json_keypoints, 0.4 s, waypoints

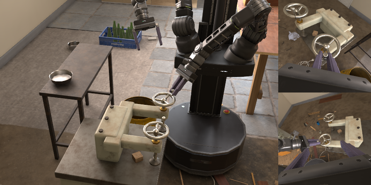R 289 -352 977, 60 36 -72, 34 -92 -17, 110. L 395 -201 768, 42 -48 -76, -76 -65 0, 18. Camera 1835 -95 1746, -81 -16 -56, -20 98 0
{"right": {"points": [217.0, -394.3, 1063.4, 266.3, -291.6, 988.2, 311.0, -411.7, 966.0]}, "left": {"points": [343.5, -142.9, 860.1, 380.2, -213.5, 768.3, 408.8, -188.7, 768.4]}}

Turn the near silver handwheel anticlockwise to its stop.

{"right": {"points": [217.6, -395.3, 1063.1, 266.7, -292.5, 988.0, 311.4, -412.5, 965.6]}, "left": {"points": [329.4, -196.8, 860.5, 365.9, -266.7, 768.5, 392.6, -244.3, 768.6]}}
